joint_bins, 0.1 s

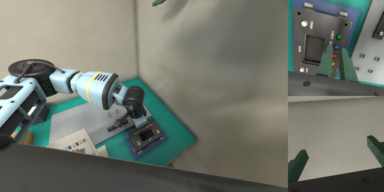R joints 161 2 -137 66 -27 19 -95, 632 53 1460, 76 56 -33, -17 -33 -93, 110. L joints 106 27 -105 118 -95 76 -141, 359 77 955, 0 -1 -100, 79 61 0, 14. Torso joints 492. Base. Camera 128 11 1417, 69 9 -71, 14 -99 0

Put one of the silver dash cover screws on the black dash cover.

128 128 128 128 128 128 128 255 129 142 127 131 128 128 117 31 128 128 128 128
